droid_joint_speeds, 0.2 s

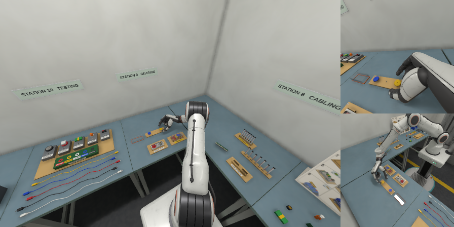R joints 37 59 82 -84 -70 124, 695 -169 49, 4 73 -68, 100 -2 5, 35, tips 21 27 177, 21 105 179, 9 62 105, -14 57 94, -30 56 84. Torso joints 540. Camera 17 114 837, 67 -37 -65, -48 -88 0

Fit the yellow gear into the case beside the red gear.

[0.00, 0.02, -0.01, 0.01, 0.00, -0.01, 0.75, 0.000, 0.000, 0.000, 0.000, 0.000, 0.000, 0.000, 0.000, 0.000, 0.000, 0.000, 0.000, 0.000, 0.000, 0.000, 0.000]
